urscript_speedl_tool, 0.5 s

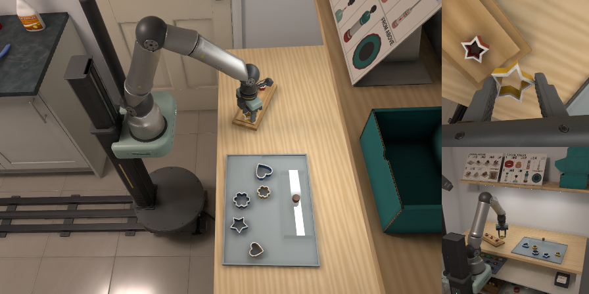R 37 1112 919, 0 100 0, 53 0 -85, 44. Camera 2087, -6 82 57, 100 7 0

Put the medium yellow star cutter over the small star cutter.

speedl(in_tool([0.060, -0.084, 0.012, -0.01, 0.00, 0.05]), a=5)
rq_move(176)
